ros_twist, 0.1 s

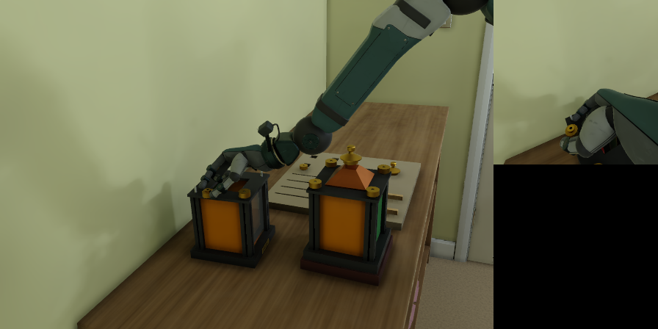R 690 -394 951, 81 11 -57, 13 -99 0, 22, tips 15 21 124, 15 73 125, 7 43 75. Base. Camera 910 433 1353, -32 -87 -38, -93 37 -6

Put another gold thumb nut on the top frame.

twist: {linear: {x: 0.000, y: 0.000, z: 0.000}, angular: {x: 0.00, y: 0.00, z: 0.00}}
gripper: {position: 0.022}
thumb: {thumb_x: 0.000, thumb_y: 0.000, thumb_z: 0.000}
index: {index_x: 0.000, index_y: 0.000, index_z: 0.000}
middle: {middle_x: 0.000, middle_y: 0.000, middle_z: 0.000}
cmd_vel: {linear: {x: 0.000, y: 0.000}, angular: {z: 0.00}}
